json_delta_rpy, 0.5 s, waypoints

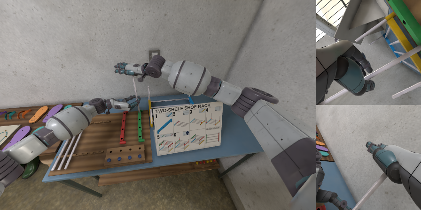R 812 96 316, 32 32 -89, 62 64 45, 35, tips 73 128 92, 37 177 119, 6 190 126. L 791 75 186, 71 -71 1, 71 71 0, 22, tips 21 -37 153, 30 -79 155, 6 -79 154. Base. Head -7 43. Camera 169 -10 690, 72 -9 -69, -12 -99 0

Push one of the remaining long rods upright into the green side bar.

{"right": {"position": {"x": 2.5, "y": 1.0, "z": -3.7}, "rotation": {"roll": 1.1, "pitch": -0.7, "yaw": -0.2}, "thumb": {"thumb_x": -0.6, "thumb_y": 0.5, "thumb_z": 0.0}, "index": {"index_x": 0.3, "index_y": 0.2, "index_z": 0.4}, "middle": {"middle_x": 0.1, "middle_y": 0.1, "middle_z": -0.1}}, "left": {"position": {"x": -8.8, "y": 12.1, "z": -1.7}, "rotation": {"roll": 0.1, "pitch": 0.5, "yaw": 0.0}, "thumb": {"thumb_x": -0.1, "thumb_y": 0.3, "thumb_z": -0.1}, "index": {"index_x": 0.0, "index_y": -0.4, "index_z": 0.0}, "middle": {"middle_x": 0.0, "middle_y": -0.1, "middle_z": 0.0}}}
